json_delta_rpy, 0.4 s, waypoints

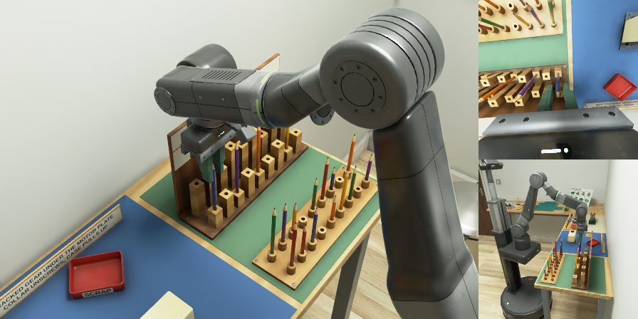R 580 49 156, 0 1 -100, -23 97 1, 20. Base. Camera -34 456 890, 57 -44 -69, -61 -79 -1

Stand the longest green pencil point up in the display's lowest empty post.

{"arm": {"position": {"x": -1.1, "y": -0.7, "z": 16.2}, "rotation": {"roll": -0.4, "pitch": -0.2, "yaw": -0.2}, "grip": 0.19}, "base": {"forward": -0.6, "left": -0.1, "turn_left": 0.0}}
